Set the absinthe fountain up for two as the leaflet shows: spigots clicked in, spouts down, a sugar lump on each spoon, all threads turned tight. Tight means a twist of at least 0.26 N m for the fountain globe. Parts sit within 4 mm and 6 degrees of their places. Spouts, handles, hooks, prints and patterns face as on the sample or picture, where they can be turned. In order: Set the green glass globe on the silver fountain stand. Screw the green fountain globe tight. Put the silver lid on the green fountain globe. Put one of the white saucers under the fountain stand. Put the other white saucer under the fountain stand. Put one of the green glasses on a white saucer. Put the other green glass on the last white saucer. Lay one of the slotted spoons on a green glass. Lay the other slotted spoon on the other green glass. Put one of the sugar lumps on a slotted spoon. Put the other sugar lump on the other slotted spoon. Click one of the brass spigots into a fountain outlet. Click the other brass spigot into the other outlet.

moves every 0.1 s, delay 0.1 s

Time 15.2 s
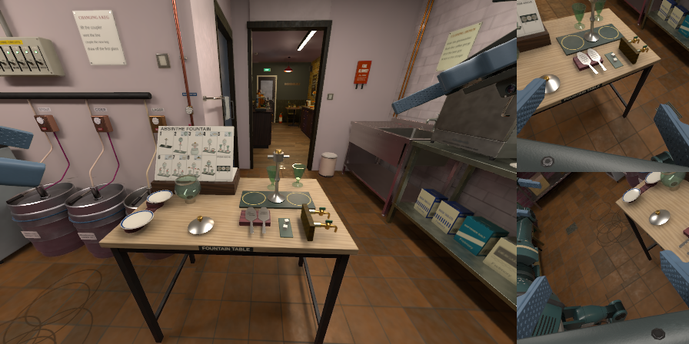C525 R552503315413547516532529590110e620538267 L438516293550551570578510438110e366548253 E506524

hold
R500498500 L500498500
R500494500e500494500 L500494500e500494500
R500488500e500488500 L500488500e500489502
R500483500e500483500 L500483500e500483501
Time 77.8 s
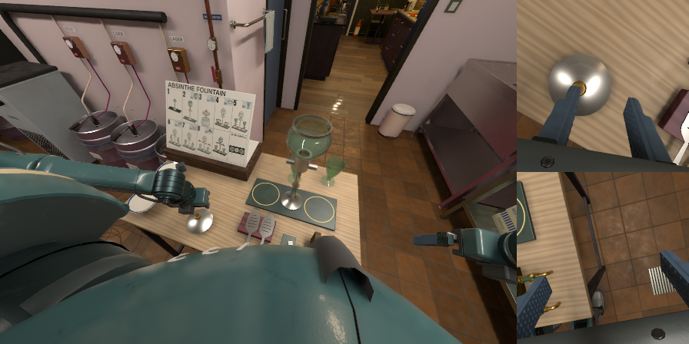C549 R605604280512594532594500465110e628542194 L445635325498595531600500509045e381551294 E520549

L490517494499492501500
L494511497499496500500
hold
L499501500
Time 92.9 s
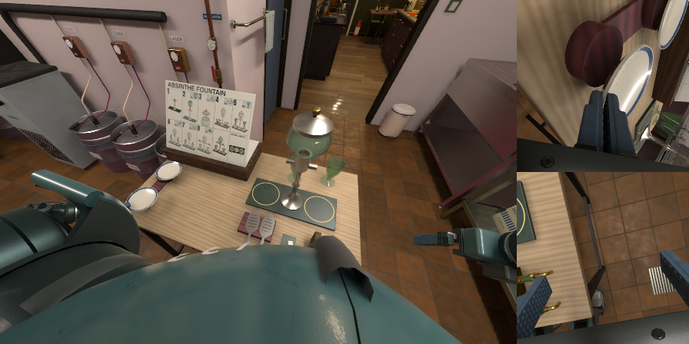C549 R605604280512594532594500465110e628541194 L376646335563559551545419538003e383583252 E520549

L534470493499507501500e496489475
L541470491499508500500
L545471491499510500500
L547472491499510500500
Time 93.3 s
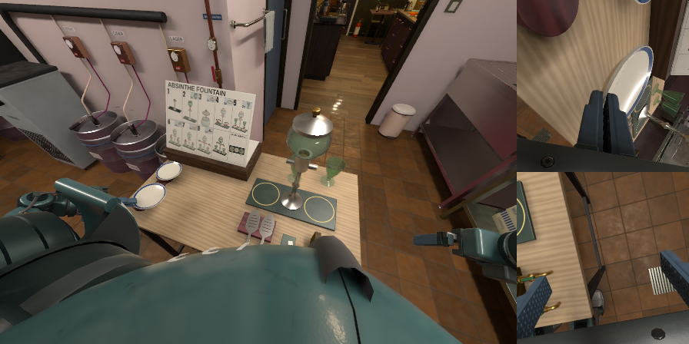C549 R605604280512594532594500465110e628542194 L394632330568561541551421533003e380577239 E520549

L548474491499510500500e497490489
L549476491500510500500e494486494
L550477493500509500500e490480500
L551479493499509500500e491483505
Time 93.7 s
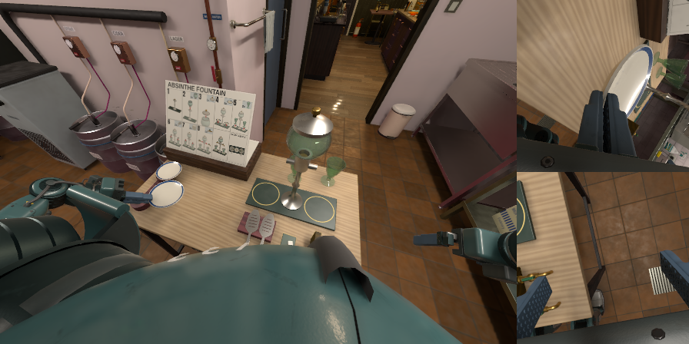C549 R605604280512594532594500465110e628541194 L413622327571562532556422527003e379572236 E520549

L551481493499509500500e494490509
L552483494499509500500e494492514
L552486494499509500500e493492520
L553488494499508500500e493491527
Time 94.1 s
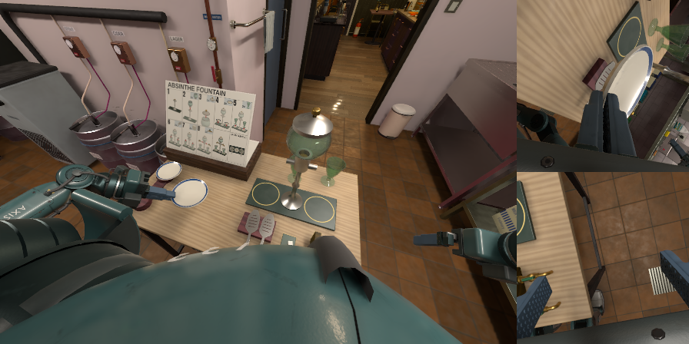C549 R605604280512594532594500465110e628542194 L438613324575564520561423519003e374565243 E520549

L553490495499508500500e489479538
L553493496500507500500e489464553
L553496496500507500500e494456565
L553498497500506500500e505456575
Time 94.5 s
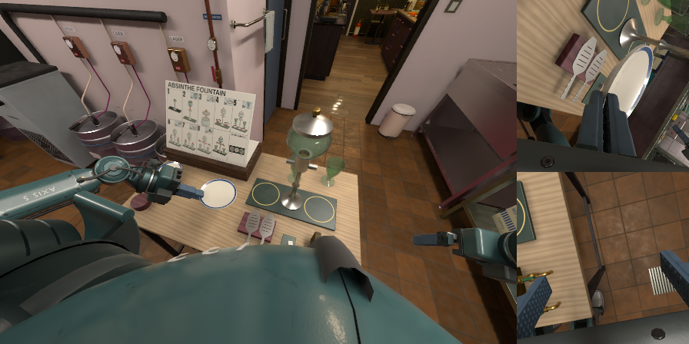C549 R605604280512594532594500465110e628542194 L462610322576565511563424513003e371551265 E520549

L553502498500505501500
L554504499500505501500e529473577
Re500502499 L554507499500505500500e537486571
Re500499500 L554509499500504500500e541499560
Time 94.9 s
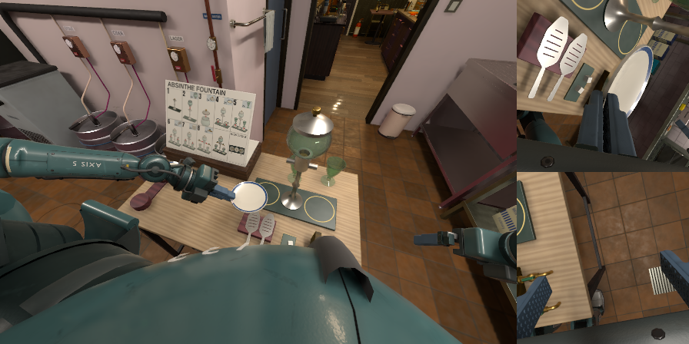C549 R605603280512594532594500465110e628541194 L482611321575566505566425509003e378539291 E520549

Re500497500 L554512499500503500500e542514550
L552514500
L551517502500500499500
L550520504
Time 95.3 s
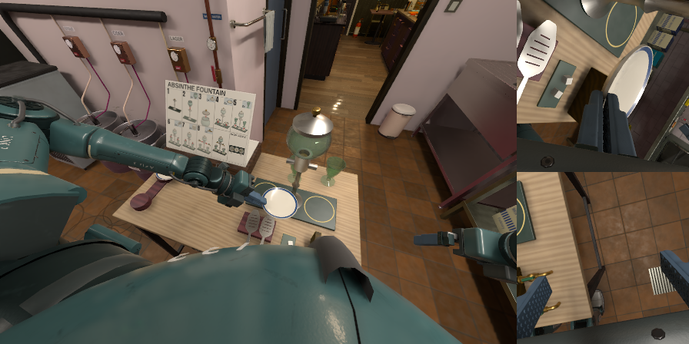C549 R605603280512594532594500465110e628541194 L508618320575566502566425507003e400548316 E520549

L548524506501497500500e540541516
L546527508502495500500e539543509
L542531511502493499500e537545502
L537534515502491499500e533545495
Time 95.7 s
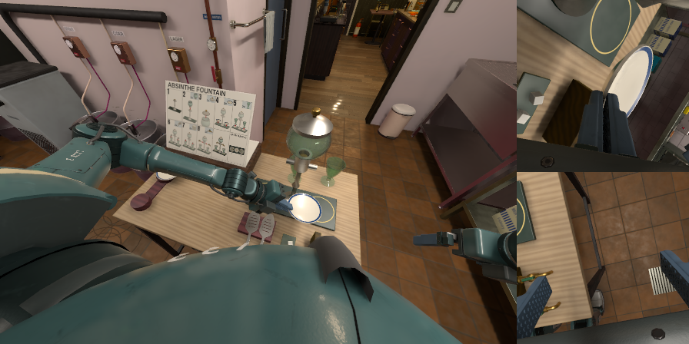C549 R605604280512594532594500465110e628541194 L528630323575566506565425510003e418567321 E520549

L530534518503489500500e529543489
L523532520503488500500
L516528520502489500500
L510523518502491500500e512530482
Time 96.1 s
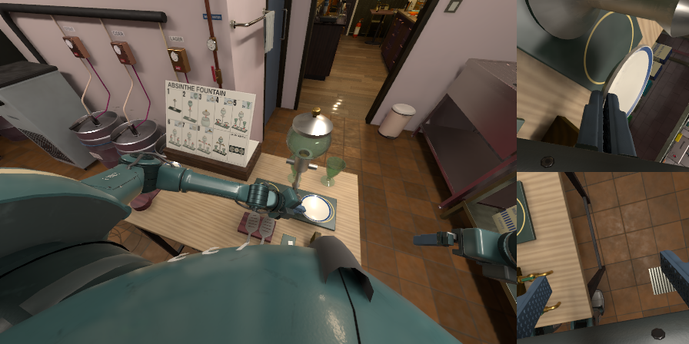C549 R605604280512594532594500465110e628541194 L540643329574565519563424517003e429583316 E520549

L506516514502493500500e507523484
L502510508e504514489
L501505504
L500502502500499500500
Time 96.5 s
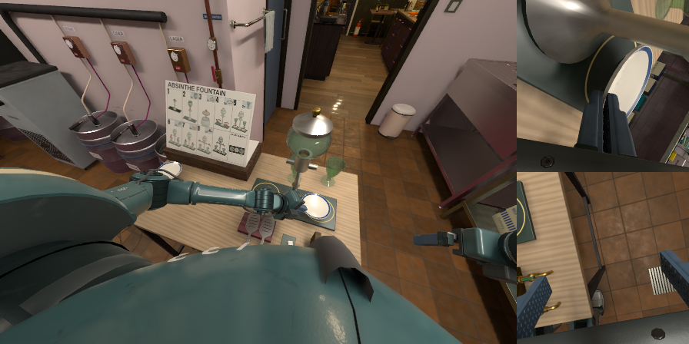C549 R605604280512594532594500465110e628541194 L542648333572565524562424520003e431590311 E520549

hold
hold
L504502502
L509504504
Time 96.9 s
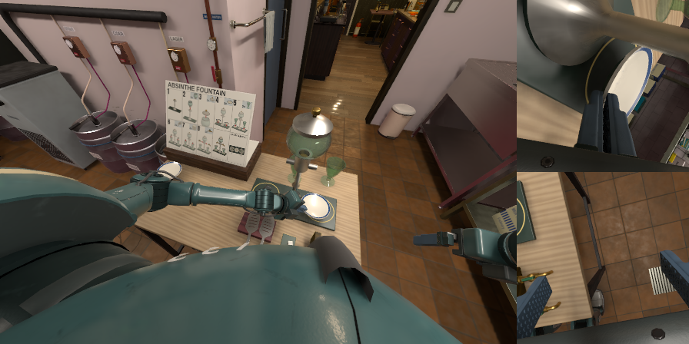C549 R605604280512594532594500465110e628541194 L542649333572565525561424521003e432590311 E520549

L514507505
L516510506499500500500
L512511504
L506510502
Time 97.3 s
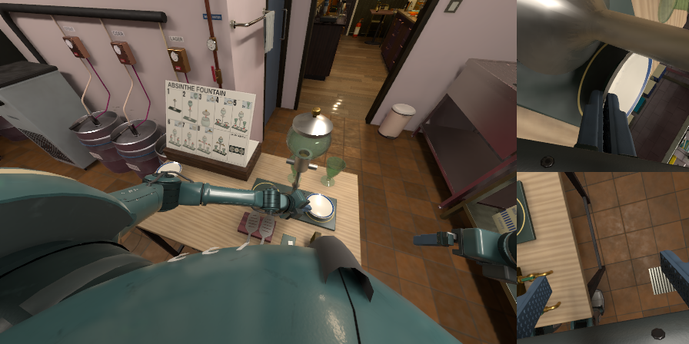C549 R605604280512594532594500465110e628541194 L548652336572565524561424521003e438591311 E520549

L501508500
L500504500500500500511
hold
hold
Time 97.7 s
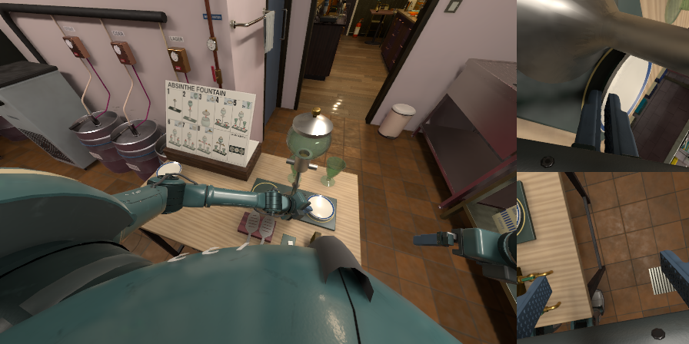C549 R605604280512594532594500465110e628541194 L549655336572565524561424521014e440592311 E520549

L500500500
L500501500500500501500
L500501500498500507500
L500501500496500513500e516481518
L499502500495500515500
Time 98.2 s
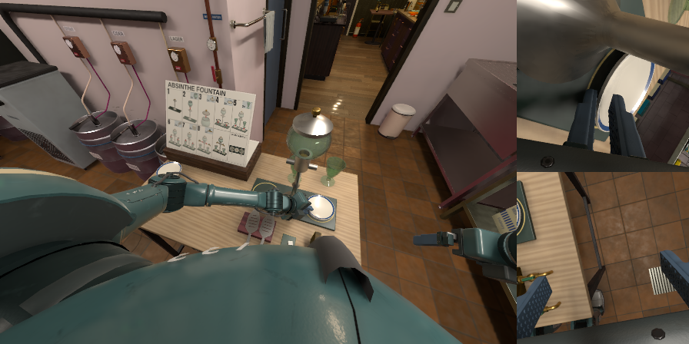C549 R605604280512594532594500465110e628541194 L549655336567570523566429523014e444588314 E520549

L498502499495500514500
L496500499497500508500
L494498498
hold
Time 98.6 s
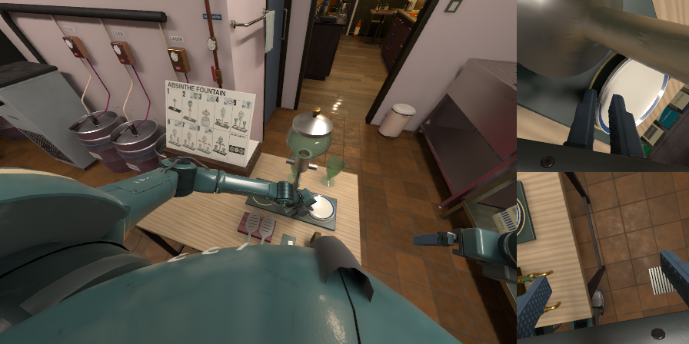C549 R605604280512594532594500465110e628541194 L548655335556581518576441527014e448584318 E520549

L499500500500500500500
hold
hold
R499500505500500500492 L499498499
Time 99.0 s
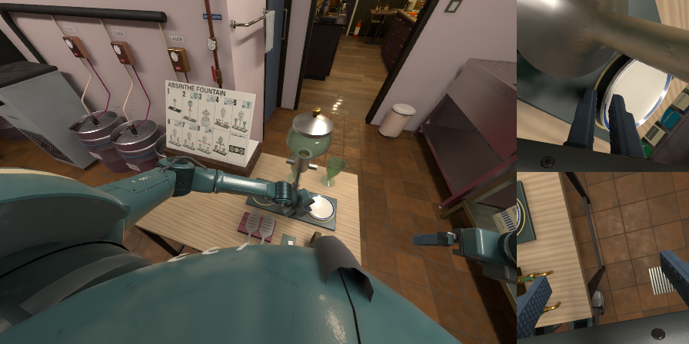C549 R605604280512594532594500465110e628541194 L547655335555581518577442527014e447584318 E520549

R497501511 L496496498
R495502519500500499500 L493494498
R493503526 L489492498
R491503535 L482489499500500497500
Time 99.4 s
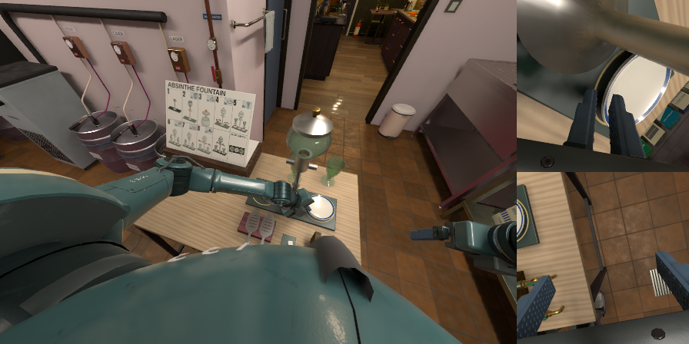C549 R604604285512594532594500465102e629544199 L545653334555581519577442527014e445583318 E520549

R488504542501500499500 L475487500500500494500e467493501
R485505548 L467488501499500492500
R484505551501500499500 L461489504499499489512
R484506552501500499500 L455491506499498487500
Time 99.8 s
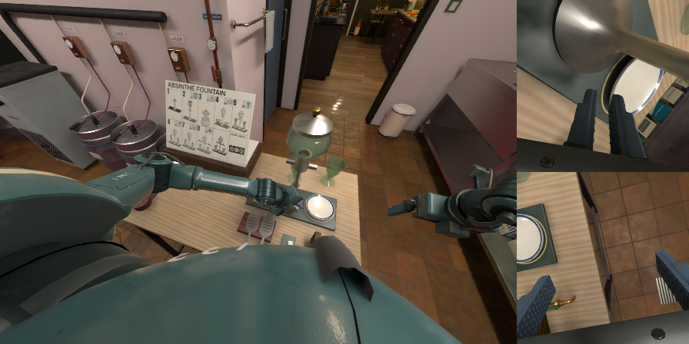C549 R598606305513594533594499465102e628556225 L532647335563575518571435527015e425580316 E520549

R483506551502499499500 L452492509499497486500e447488482
R483506551502499499500 L450493510499495486500
R482507551502500499500 L449494510500494487500
R482507551502500499500 L448495510501492489500
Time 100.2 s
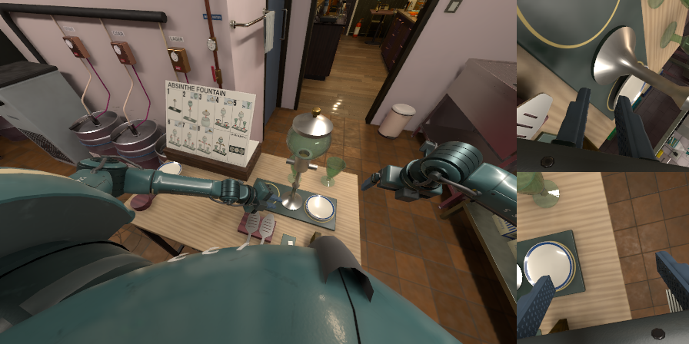C549 R592609325514593534594498466102e623561242 L514644338575563521556423531026e407577310 E520549

R483508551503500499500e474502542 L447495512501491491500
R484510551e472502538 L447496512500490492500
R486512551503500500500 L447496512501488493500
R488514547503499500500 L446497512501487494500
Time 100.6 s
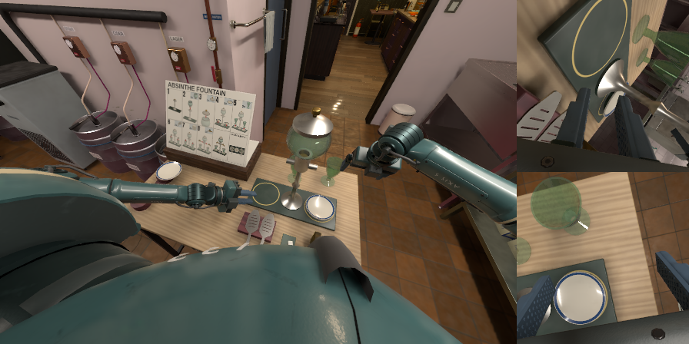C549 R584613348515592536594498466102e611563261 L490642343580551532540416536026e391572298 E520549

R491515541503499500500 L446497512501487495500
R494515533503500500500 L446498512501486497500
R497513526503500500500 L445499511500485499500e484483481
R499510517 L444500511500484500500e487481486
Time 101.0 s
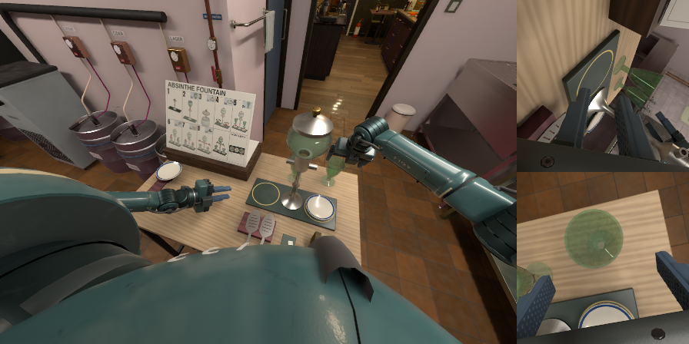C549 R579619365515591539594499466102e597565273 L466640348575545549526413541026e381567285 E520549

R501508510502500500500 L444500512500483501500e489481489
R501505505 L445501511500482502500
L445501511499482503500
L445502511498483505500
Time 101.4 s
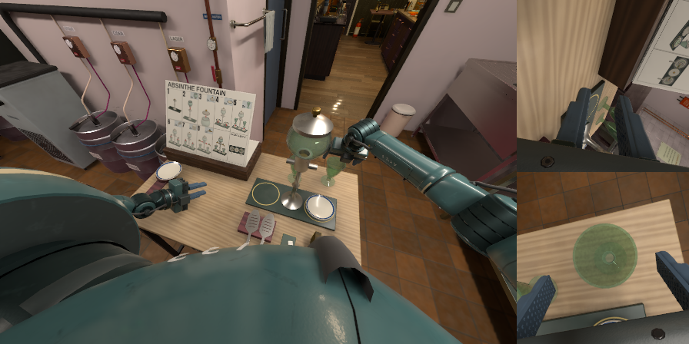C549 R579622371515590541594500466102e592565276 L442640353560546566516413546026e376558280 E520549

L446503510498483506500
L447504509498482506500
L448505509497483507500
L450506509496484507500
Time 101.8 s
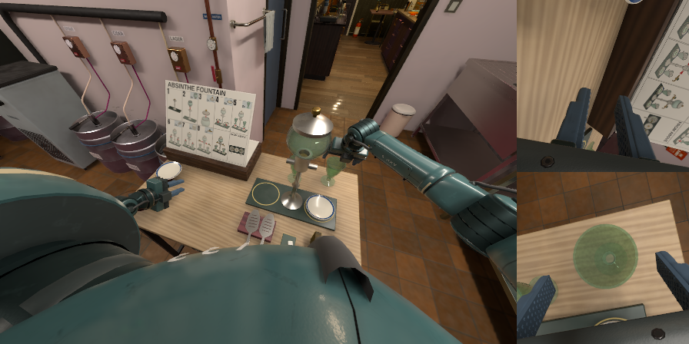C549 R579622371515590541594500466102e592565276 L418641357538551577510415552026e374549282 E520549

L454507509496484507500
L463507508497487507500
L471506508498490505500
L481505507498493503500
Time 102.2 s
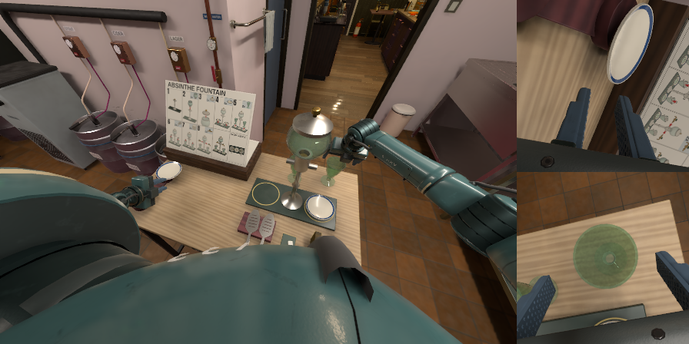C549 R579622371515590541594500466102e592565276 L397643361512559580506419558026e374547282 E520549

L489504505499496502500
hold
hold
hold
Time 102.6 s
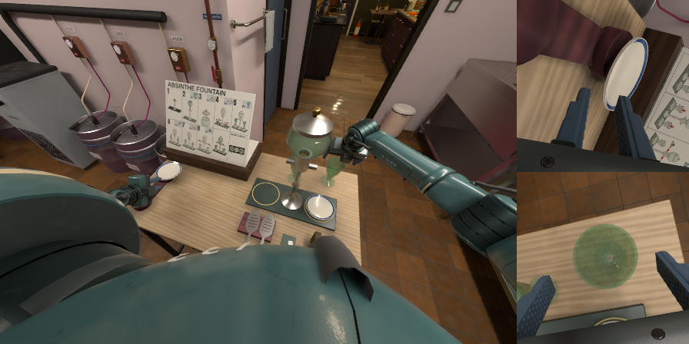C549 R579622371515590541594500466102e592565276 L393645363507560580504420560026e374549282 E520549

R501504502 L500502503
R502509504 L500504507
R503517507 L500507512
R505521510 L499510516500499501500
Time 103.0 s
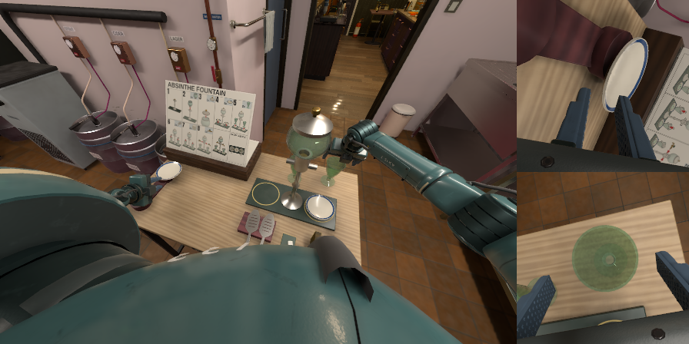C549 R580624372515590541594500466102e591566277 L393646365507560580504420559026e374551281 E520549

R504521510500500499500 L500511516
R503518509 L501511514
R502513506 L501507510
R501507503 L500504505
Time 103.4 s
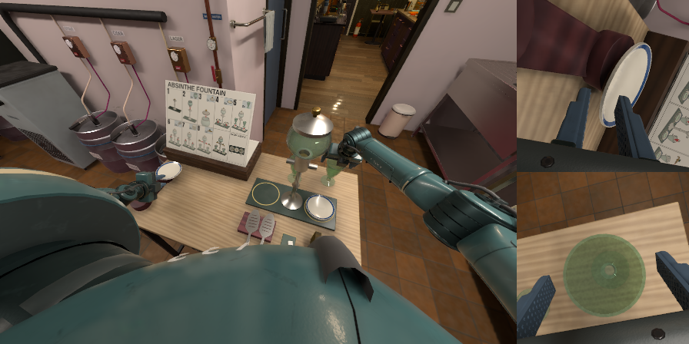C549 R581634376515590541594499466102e581568281 L393650372506560580504420560026e377562280 E520549

R501503501 L500501502
L500500501
hold
R500500500500500500471 L500500500500500500474
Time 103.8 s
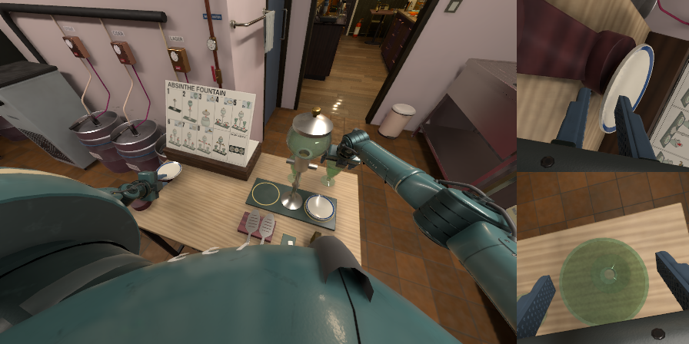C549 R582635376515590541594499466102e580568281 L393651373506560580504420560026e377563280 E520549

hold
hold
hold
hold
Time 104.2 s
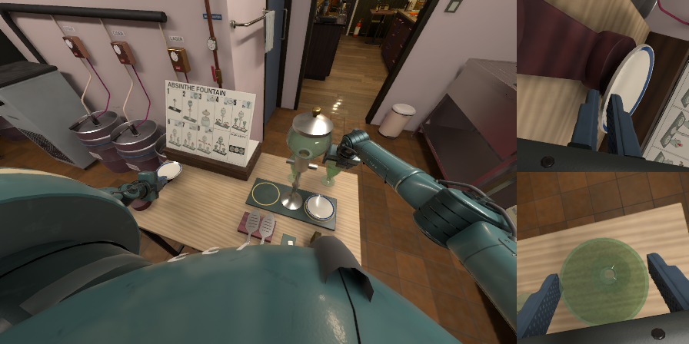C549 R582635376515590541594499466078e580568281 L393651373506560580504420559004e377562280 E520549

hold
hold
hold
R500497500 L500498500
R500494499 L500496499500501500500
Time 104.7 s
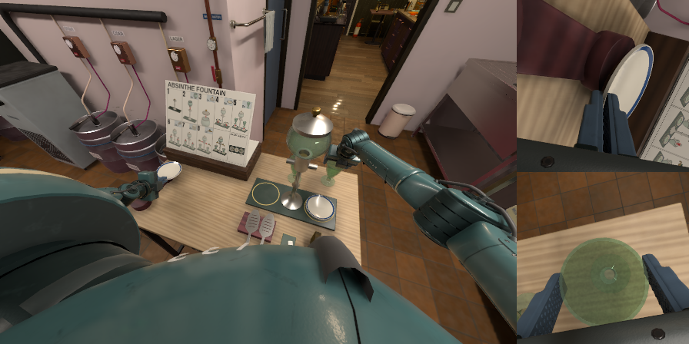C549 R582635376515590541594499466077e580568281 L393651373506560580504420560003e377562280 E520549

R499488496500498500500 L503492498500502500500
R496484492500496500500 L508490495500504500500
R493481485500493500500 L513490492500507500500
R488480478500491500500 L519491490500510500500
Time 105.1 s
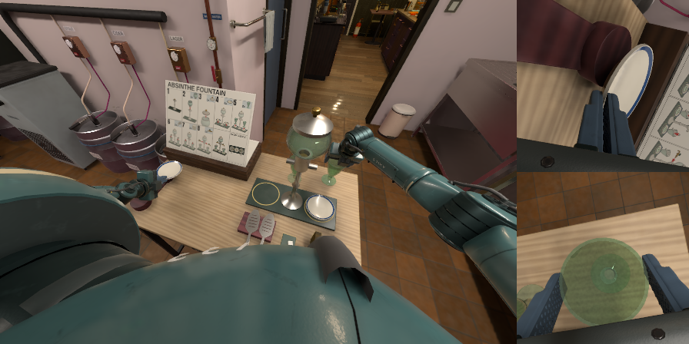C549 R580630374514590542595499470077e586567279 L395647371509560579507420560003e376559280 E520549

R483481470499488500500 L525493487500513500500
R479483464499485500500 L531496484500515500500
R477489459500484501500 L537499483499517500500
R475495457500483501500 L542501484499519500500
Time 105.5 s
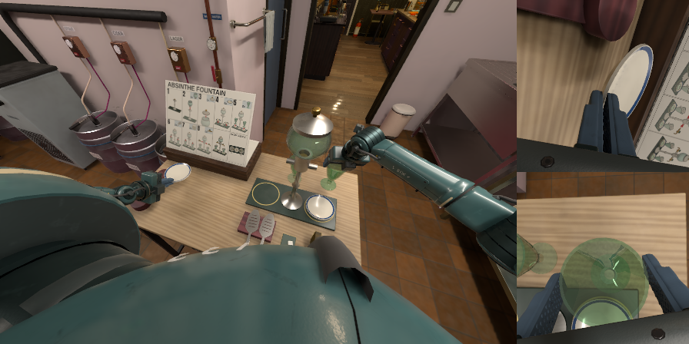C549 R573622360506590544599499489077e600567270 L407645365525560576520420557003e375554280 E520549

R477500459499484500500 L546503484500519500500
R480503464499487500500 L549503484500518500500
R484505472500490501500 L551503485499517500500
R489506479500492501500 L553502486499516501500
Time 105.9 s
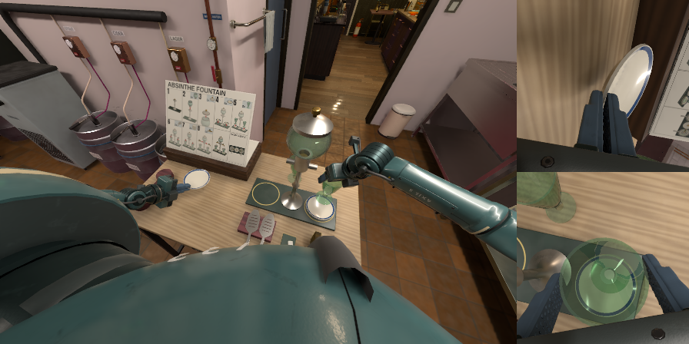C549 R564622344496590543599499511077e609569260 L427647358544562565536421550003e375557279 E520549

R493507487500494500500 L556502485500516501500e508536483
R496506493500497500500 L556500485500514500500e512545477
L553499485499511500500e516543482
L553498487499510500500e519537491
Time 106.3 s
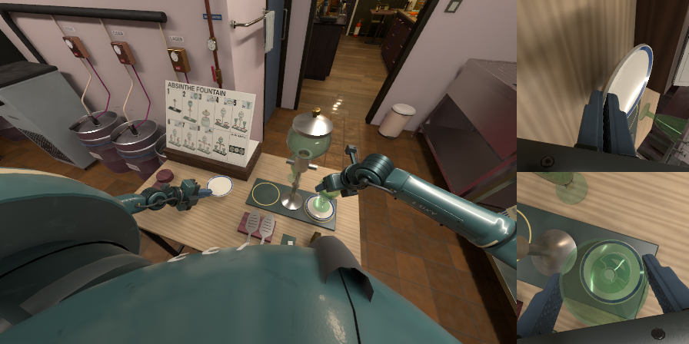C549 R561625339493590543598500518077e611570256 L451648352557563553547422542003e379572273 E520549

L554498489500509501500e523535496
L553498491500508501500
L548498493499506500500
L542499496499504500500
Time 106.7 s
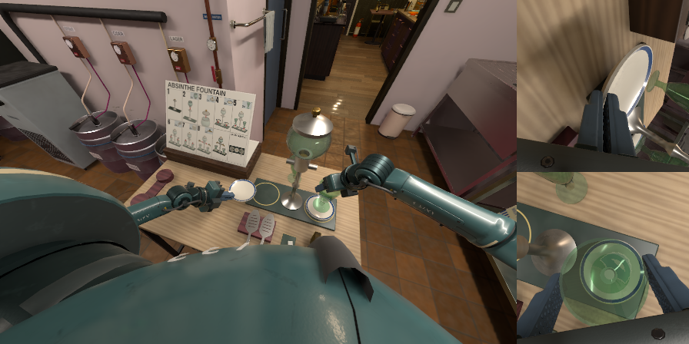C549 R561625339493590543598500518077e611570256 L477647347563565543553424536003e392592271 E520549

L534501498
L526501500500501500500
L517501501500501500500
L510501502
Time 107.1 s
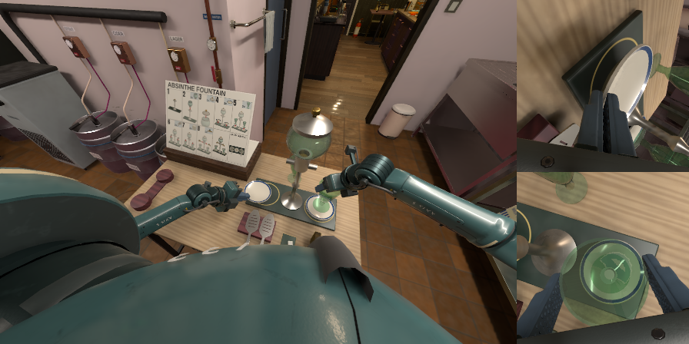C549 R561625339493590543598500518077e611570256 L488648346563565542554424536003e400598271 E520549

L504502501
hold
hold
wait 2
L504501503
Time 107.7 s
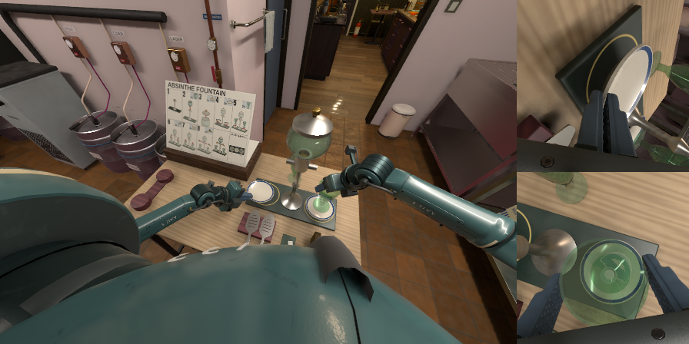C549 R561625339493590543598500518077e611570256 L490648347564565542555424535003e402600272 E520549

L509503505
L513507508500500499500
L515510509
L510511507e510504508
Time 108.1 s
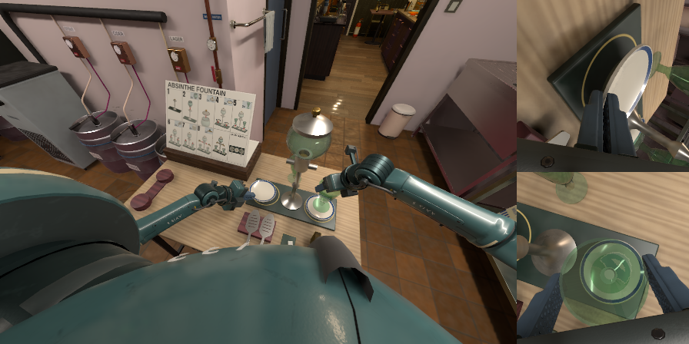C549 R561625339493590543598500518077e611570256 L494650349564565541554424536003e406602273 E520549

L505510503
L501507501
L500504500500500500511
hold
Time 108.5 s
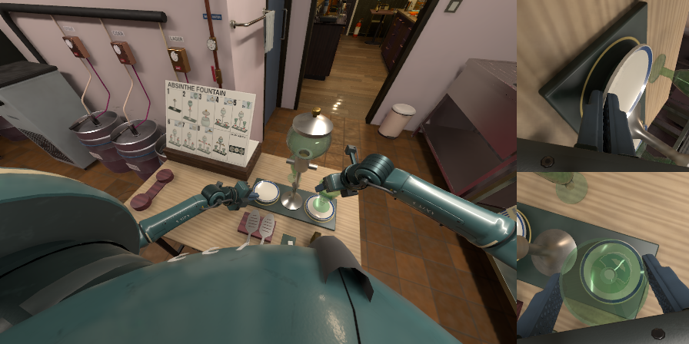C549 R561625339493590543598500518077e611570256 L497654351564565542554424536003e409604276 E520549

hold
hold
L500500500499500501500
L500501500496500506500
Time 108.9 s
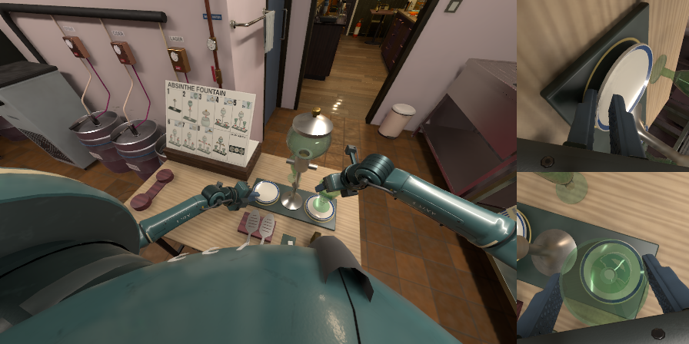C549 R561625339493590543598500518077e611570256 L496655351564565541554424536014e409604276 E520549

L500501500493500511500
L500501500492500513500
L498502499492500512500
L496500497495500508500
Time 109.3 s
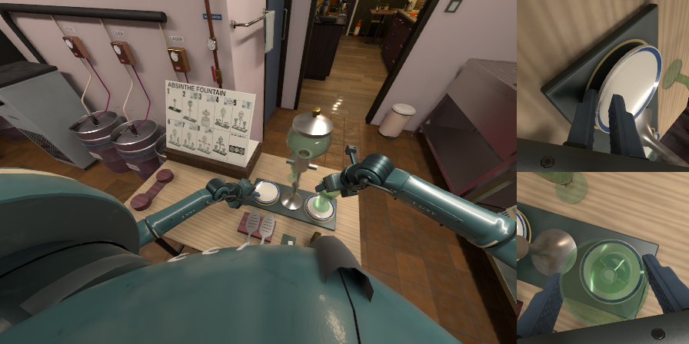C549 R561625339493590543598500518077e611570256 L496655351555576535564435542014e413604279 E520549

L495499497
L496499498
hold
L500500500
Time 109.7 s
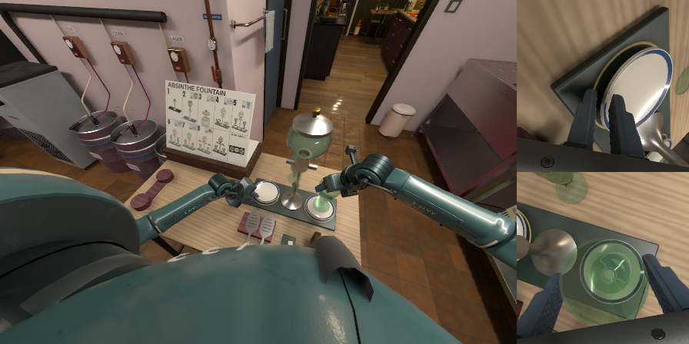C549 R561625339493590543598500518077e611570256 L495655350549581532568442545014e413604281 E520549

hold
R500500499 L500500499
R500502500 L499499499
R501504500 L497497498
R500507500 L495494497
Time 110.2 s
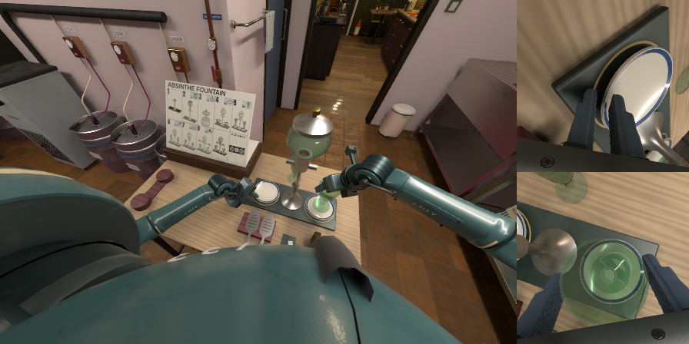C549 R561625339493590543598500518077e611570256 L495655350549581532568442544014e413604280 E520549

R500510500 L494491497500501500500
R500510501 L496486498501503500500
R501509501 L498481501502504500500
R501506500 L503477506504507501500
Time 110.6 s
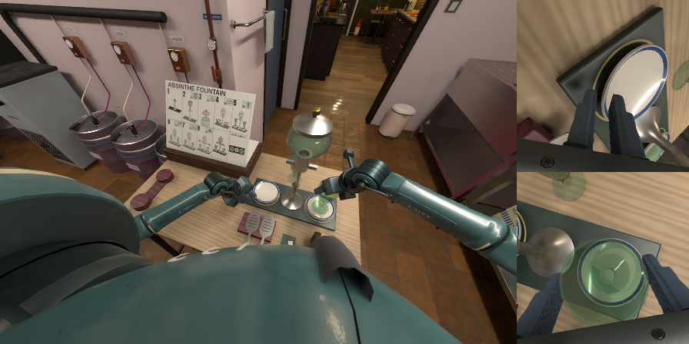C549 R561630339493590543598500518077e610572255 L492650348550581531569441542014e409601281 E520549

R500503499500500500521 L509473510505510502500
R500501500 L514471514506513502500
L519471517507515502540
L521473519508516502540
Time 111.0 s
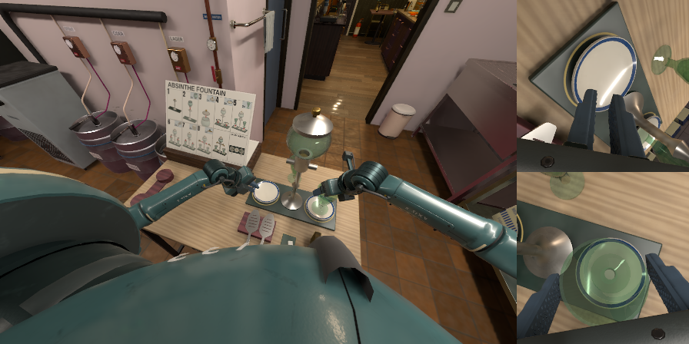C549 R561631339493590543598500518092e610573255 L497638353553580529576440525014e411598290 E520549

L522475519509516502540
L522477518509516503540
L521480517508516503540
L520482516508516503540
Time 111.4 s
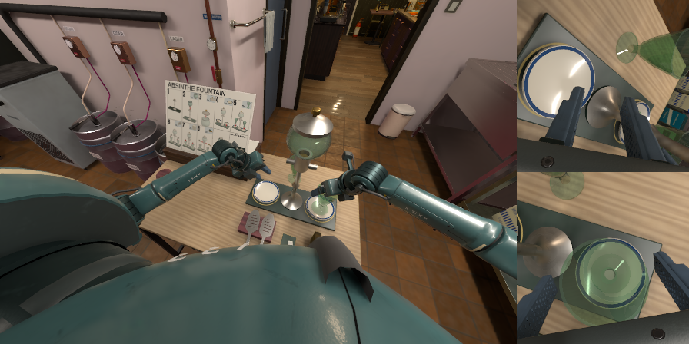C549 R561631339493590543598500518098e610573255 L505628360556578527581442501042e416595299 E520549

L519485515509517503540
L519488514509517503540
L518490513509516503533
L516491512509515503500
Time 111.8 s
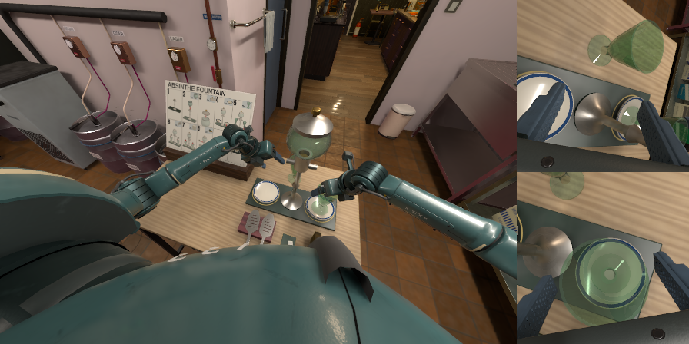C549 R561631339493590543598500518098e610573255 L514621367559578522580447473078e424591308 E520549

L515493511509516504500
L515495510509516504500
L515496509509516504500
L513497508509516504500
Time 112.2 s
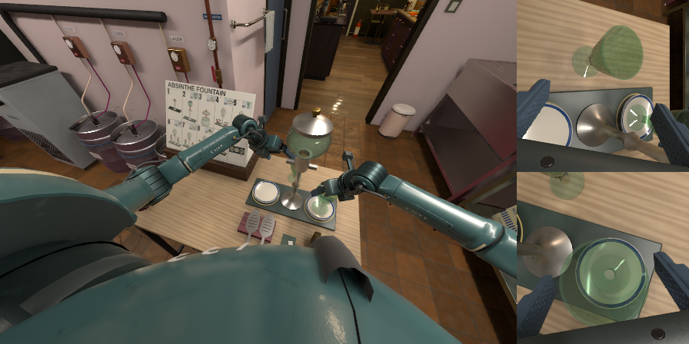C549 R561631339493590543598500518098e610573255 L522618372559579518572458445102e434586315 E520549

L512498507509516504500
L511499506509515504500
L511501505509515504500
L510501505509516504500
